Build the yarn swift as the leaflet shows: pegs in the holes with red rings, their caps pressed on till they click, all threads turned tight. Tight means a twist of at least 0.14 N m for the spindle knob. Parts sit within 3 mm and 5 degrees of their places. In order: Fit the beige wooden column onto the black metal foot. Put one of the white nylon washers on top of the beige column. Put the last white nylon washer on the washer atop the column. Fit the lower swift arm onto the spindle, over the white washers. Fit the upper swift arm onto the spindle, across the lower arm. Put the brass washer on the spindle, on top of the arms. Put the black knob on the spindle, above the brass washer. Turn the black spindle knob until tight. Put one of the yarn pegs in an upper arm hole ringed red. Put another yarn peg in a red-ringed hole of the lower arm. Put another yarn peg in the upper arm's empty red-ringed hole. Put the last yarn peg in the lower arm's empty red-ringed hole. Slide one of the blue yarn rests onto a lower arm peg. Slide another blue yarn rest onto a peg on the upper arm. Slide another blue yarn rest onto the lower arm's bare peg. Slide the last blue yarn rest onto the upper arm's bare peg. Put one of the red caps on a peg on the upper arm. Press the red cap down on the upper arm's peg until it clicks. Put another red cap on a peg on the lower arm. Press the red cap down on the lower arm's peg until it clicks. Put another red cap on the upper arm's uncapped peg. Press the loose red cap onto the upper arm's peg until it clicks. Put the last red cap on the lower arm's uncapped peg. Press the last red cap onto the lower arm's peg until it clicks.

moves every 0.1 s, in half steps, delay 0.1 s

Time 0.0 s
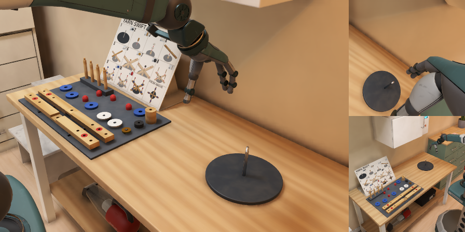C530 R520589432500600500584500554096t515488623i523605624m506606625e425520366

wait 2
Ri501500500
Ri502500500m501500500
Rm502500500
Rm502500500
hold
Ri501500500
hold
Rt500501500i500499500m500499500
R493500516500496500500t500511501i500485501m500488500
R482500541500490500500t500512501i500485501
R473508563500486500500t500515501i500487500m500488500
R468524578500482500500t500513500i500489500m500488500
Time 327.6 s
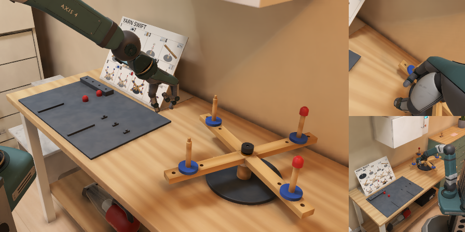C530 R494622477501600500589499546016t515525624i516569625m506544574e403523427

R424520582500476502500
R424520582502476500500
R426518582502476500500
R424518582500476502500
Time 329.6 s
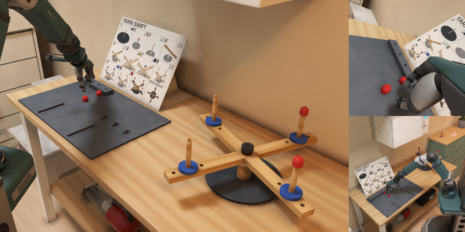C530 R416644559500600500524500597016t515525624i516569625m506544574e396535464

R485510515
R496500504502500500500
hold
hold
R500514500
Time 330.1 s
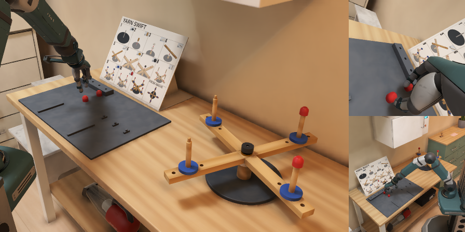C530 R413647562500600500522500598016t515525624i516569625m506544574e395537468

R500532500
R500542500
R500542500
R500536500
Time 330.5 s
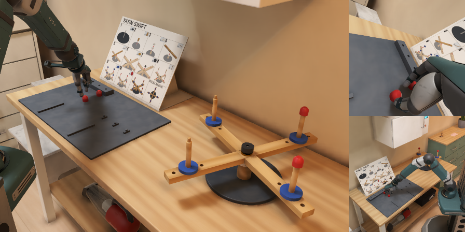C530 R413651563500600500522500598016t515525624i516569625m506544574e396539470

R500528500
R500516500
R500506500
hold
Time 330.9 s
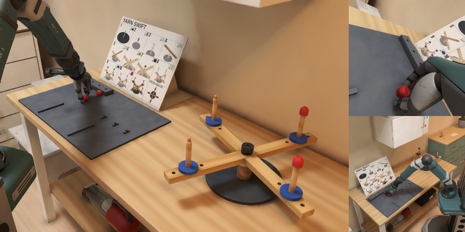C530 R413658562500600500522500598016t515525624i516569625m506544574e396542474

hold
Rt500503500i500499500
Rt500505500i500496500
Rt500505500
Rt500504500i500496500
Rt500504500i500496500
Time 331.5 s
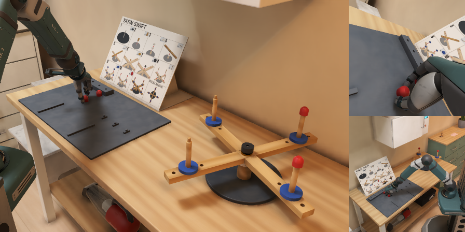C530 R413658563500600500522500598011t515529624i516566625m506544574e396542474

Rt500501500i500499500
Rt500504499i500496499m500500498
Rt500505498i500494498m500500497
Rt501507498i501493498m500500497
R504488494500502500500m500500497
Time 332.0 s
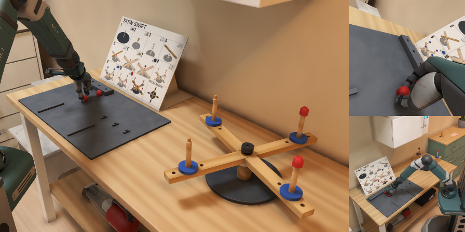C530 R413658563500600500522500598009t515530624i515565625m506544573e396542474

R509472485m500500497
R524462467500506500500t500506499m500500497
R541462444500512500500m500500497
R552464427500514500500
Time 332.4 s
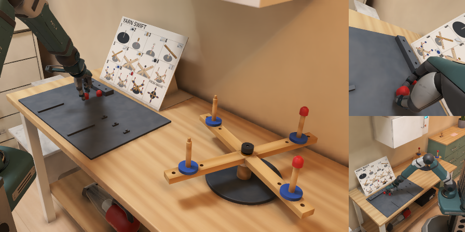C530 R414655560500600501523499597009t515530624i516564625m506544569e397539469

R560468419498516500500m500500497
R564470417498518500500
R566470414498520500500
R565470412500520500500
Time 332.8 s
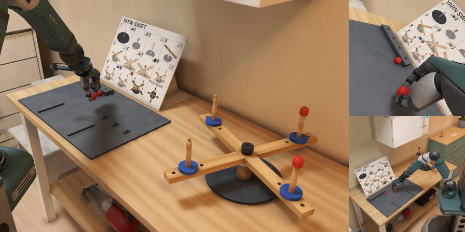C530 R427646542500600501536499593009t515530624i516564625m506544566e398531456

R565470412500522500500
R567470412498522500500
R567470412498522500500
R567470410498524500500
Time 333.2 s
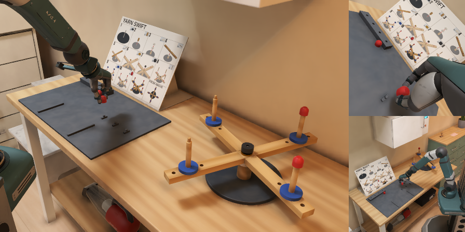C530 R440640524500600501551499586009t515530624i516564625m506544565e398525443

R569470410498524500500
R569470410498526500500
R569470410498526500500t502506499i500494499m500501499
R569470408498526498500
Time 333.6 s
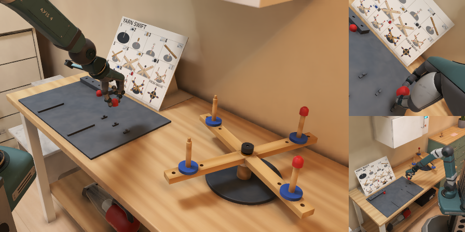C530 R452634508500600501563500577009t515530624i516564625m506544565e395522431

R569470408500528498500
R569470408500528500500
R569470408498528500500
R569470406498528500500
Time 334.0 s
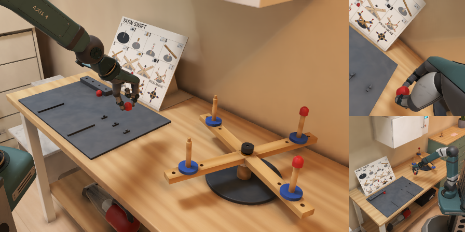C530 R465628490500600501578499563009t516531624i515564625m506545564e391520423

R567470406498528500500
R567470406498528498500
R569470406498528498500
R569468406498526500500
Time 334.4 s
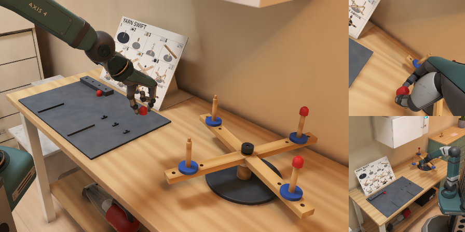C530 R480620469500600501590500543009t516531624i515564625m506545564e389520420

R567468406498526500500t499506498
R567470404498526498500
R565470404498524498500
R563472409498524498500
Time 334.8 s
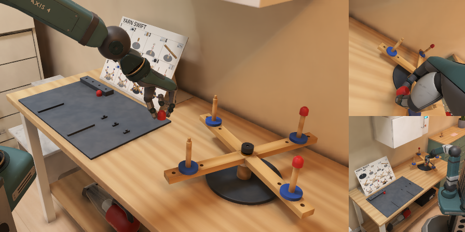C530 R492614453500600501596500527009t515531624i515565625m506545564e391520419

R561472411500522500500
R556482421498518500500
R547494433498514498500
R530502454500510498500
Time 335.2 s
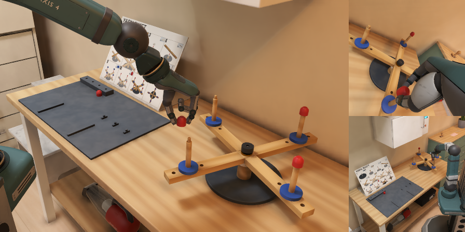C530 R505609435500600501599500511009t514531624i515565626m506545564e397521419

hold
R502500492
hold
hold
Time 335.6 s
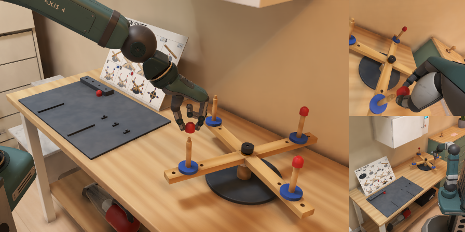C530 R510609428501600500600499505009t514531624i515565626m506545564e400521418

hold
R500510502502502500500
R500520504504504500500
R500520504
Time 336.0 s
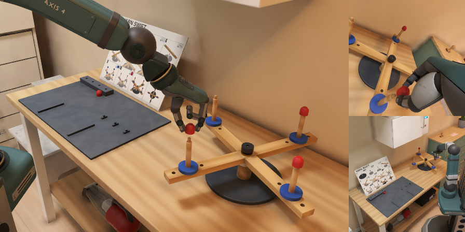C530 R510610428501600501600499504009t514531624i515565626m506545564e400521418

R498518504
R498514502
R500510500t502505499i501493498
R500508500
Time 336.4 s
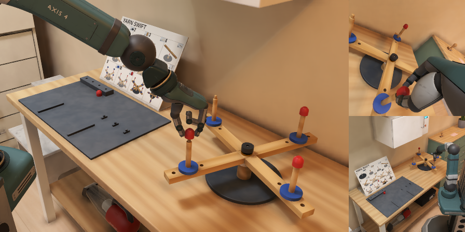C530 R510613429501600502600499503009t514531624i515565626m506545564e402522418

R500510500
R500510500
R500508500
R500508500
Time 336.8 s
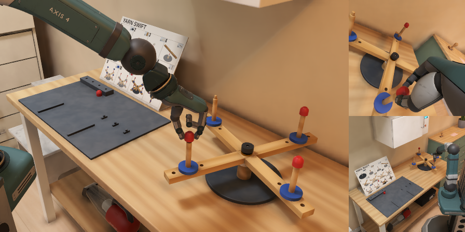C530 R510616428501600502600499503009t516530624i515564625m506545564e403522418

R500508500
R500506500
hold
hold
